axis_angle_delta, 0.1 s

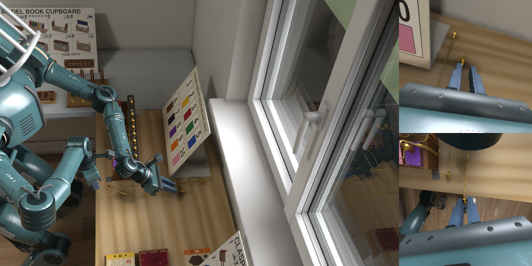R 345 -132 100, 16 8 -98, 49 -87 0, 10. L 613 -77 42, 77 15 -62, 20 -98 1, 17. Base. Camera 614 -1136 1349, 5 72 -69, 100 1 8

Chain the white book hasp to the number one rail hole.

right position: 0.0 0.0 0.0; gripper: 0.0
left position: 0.4 0.2 -0.2; rotation: 0.00 -0.04 1.00 0.5
base: 0.0 0.0 0.0
